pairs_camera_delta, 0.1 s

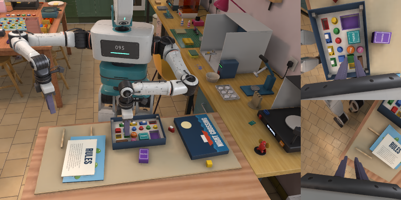R -485 44 1185, -5 79 61, 56 53 -64, 28. L -119 157 1215, -5 79 61, 18 61 -77, 23. Base. Camera 931, 5 -79 -61

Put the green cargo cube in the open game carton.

R: position x=+0 y=+0 z=+0 | L: position x=+0 y=+1 z=+0 grip=-4 | base forward=+0 left=+0 turn_left=+0.0
